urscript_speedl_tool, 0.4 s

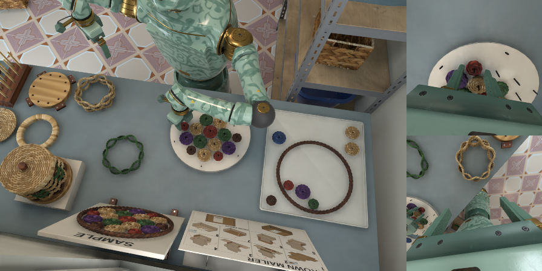R -401 860 743, 0 100 -1, -68 0 73, 110. L -95 1087 532, 0 100 -1, 64 1 77, 44. Base. Camera 1140, -1 92 40, 100 1 0

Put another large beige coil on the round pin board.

speedl(in_tool([0.000, 0.000, 0.000, 0.00, 0.00, 0.00]), a=5) # right
rq_move(0) # right
speedl(in_tool([-0.181, -0.009, -0.070, 0.00, 0.00, -0.27]), a=5) # left
rq_move(152) # left
set_base([0.000, 0.000, 0.000])
